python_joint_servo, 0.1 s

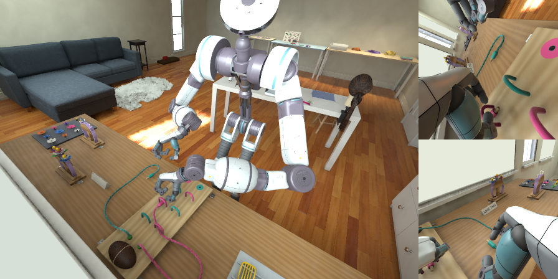R joints 17 37 -37 141 -21 -95 119, 500 -168 117, 53 30 -79, 48 -88 -1, 23, tips 24 28 133, 25 89 135, 9 54 93. L joints 54 32 -56 108 47 -53 -44, 647 -42 53, 49 -2 -87, 3 100 -1, 10, tips 24 -36 133, 26 -79 135, 9 -54 93. Torso joints 500. Base. Camera 1014 422 813, -69 -43 -59, -57 82 5
right.servo_j([0.301, 0.640, -0.652, 2.453, -0.364, -1.650, 2.069])
right.gripper.move(0.023)
right.move_thumb(0.024, 0.028, 0.133)
right.move_index(0.025, 0.089, 0.135)
right.move_middle(0.009, 0.054, 0.093)
left.servo_j([0.948, 0.550, -0.985, 1.878, 0.815, -0.931, -0.766])
left.gripper.move(0.010)
left.move_thumb(0.024, -0.036, 0.133)
left.move_index(0.026, -0.079, 0.135)
left.move_middle(0.009, -0.054, 0.093)
torso.move(0.500)
base.move(0.000, 0.000, 0.000)

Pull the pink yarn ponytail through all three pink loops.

right.servo_j([0.302, 0.640, -0.652, 2.453, -0.364, -1.651, 2.068])
right.move_middle(0.009, 0.054, 0.094)
left.servo_j([0.918, 0.554, -0.997, 1.873, 0.754, -0.869, -0.786])
left.move_thumb(0.024, -0.037, 0.133)
left.move_index(0.026, -0.080, 0.135)
